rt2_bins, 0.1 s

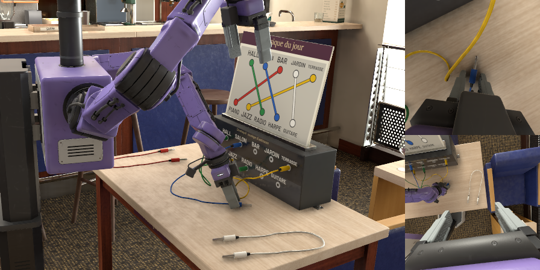R 397 -366 482, 25 3 -97, 25 -97 4, 94. L 481 -143 17, 35 -16 -92, -43 -90 -1, 30. Base. Camera -89 -1396 644, 33 90 -30, 94 -34 3

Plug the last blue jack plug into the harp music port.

0 128 128 128 128 128 128 0 128 129 128 128 128 128 255 128 128 128
